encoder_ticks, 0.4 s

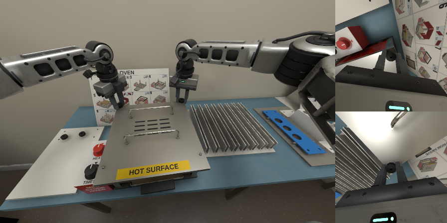R joints 101 26 -102 75 -79 85 72, 531 -134 1037, 1 0 -100, 42 91 0, 25. L joints 95 28 -93 75 -86 91 -76, 534 146 1038, 1 0 -100, 84 -55 1, 27. Torso joints 465. Base. Head -8 42. Camera 123 -11 1345, 74 -10 -67, -14 -99 0
3194,2343,884,2904,1150,3014,2872,25,3129,2363,994,2900,1071,3078,1181,27,465,0,0,2048,1957,2526

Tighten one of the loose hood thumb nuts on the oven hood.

3214,2342,848,2903,1180,2997,3474,0,3117,2364,1008,2905,1058,3083,601,0,466,0,0,2048,1958,2524
